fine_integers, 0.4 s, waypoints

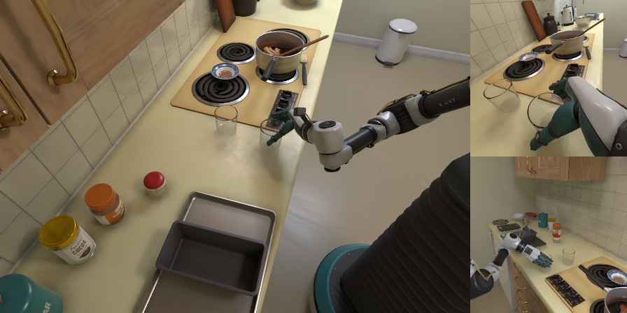R 343 -544 85, 55 -48 -68, -62 -79 6, 96, tips 15 -12 123, 21 106 124, 4 106 125, -13 107 122, -28 102 103. Camera 737 -9 752, -27 -56 -78, -90 43 0
34270,-54422,8523,24957,-8254,10480,9600,1506,-1232,12293,2121,10600,12411,414,10598,12536,-1275,10674,12174,-2756,10232,10336

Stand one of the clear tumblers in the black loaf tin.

34283,-54417,8323,24965,-8256,10498,9600,1506,-532,12393,2121,10100,12511,414,10098,12536,-1275,10174,12174,-2756,9732,10536
